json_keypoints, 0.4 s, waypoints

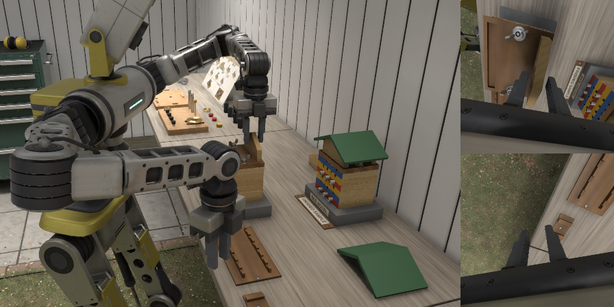R 390 -270 132, 0 0 -100, 41 91 0, 26. L 378 177 207, 0 0 -100, 88 47 0, 30. Base. Camera 559 -944 666, -20 89 -41, 97 22 1
{"right": {"points": [390.0, -269.5, 252.1, 380.8, -290.8, 132.1, 399.7, -248.5, 132.0]}, "left": {"points": [378.2, 177.3, 327.2, 400.1, 188.8, 207.1, 355.7, 165.4, 207.3]}, "base": [0.0, 0.0, 0.000]}

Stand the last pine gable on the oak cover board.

{"right": {"points": [390.0, -269.5, 252.0, 380.8, -290.8, 132.0, 399.7, -248.5, 132.0]}, "left": {"points": [381.9, 183.2, 376.3, 403.9, 194.7, 256.3, 359.4, 171.3, 256.4]}}
